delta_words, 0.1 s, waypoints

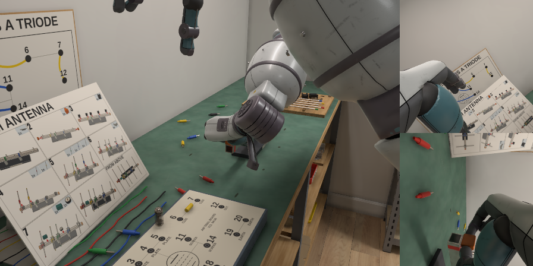R 88 394 952, 31 53 79, -92 -2 38, 9, tips 26 36 134, 27 75 135, 9 56 78. L -70 46 607, -34 91 25, 72 42 -54, 119, tips 21 14 152, 30 -130 154, 6 -130 154. Base. Camera 498, 0 37 93, 100 0 0

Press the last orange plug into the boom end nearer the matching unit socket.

R right 4 down 2 away 8 tipaway 0 close 9t502510497i502490495m500499500 L up 1 away 1 tipaway 0t500500500 B500500500
